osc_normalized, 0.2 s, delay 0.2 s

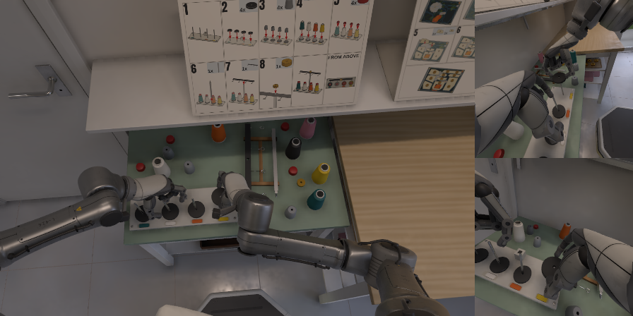R 490 24 867, 0 36 -93, 100 0 -1, 29, tips 14 19 124, 17 81 124, 7 49 68, -11 46 60. L 454 162 903, -29 -20 -94, -57 82 0, 39, tips 13 -13 128, 16 -89 129, 7 -47 80, -11 -44 71. Base. Camera 151 -5 1884, 41 -3 -91, -8 -100 0

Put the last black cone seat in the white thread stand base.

[0.000, -0.001, -0.150, 0.000, 0.000, 0.000, 0.73, 0.000, 0.000, 0.000, 0.000, 0.000, 0.000, 0.000, 0.000, 0.000, 0.000, 0.000, 0.000, 0.000, 0.000, 0.000, 0.000, 0.000, 0.000, 0.24, 0.000, 0.000, 0.000, 0.000, 0.000, 0.000, 0.000, 0.000, 0.000, 0.000, 0.000, 0.000, 0.000, 0.000, 0.000]
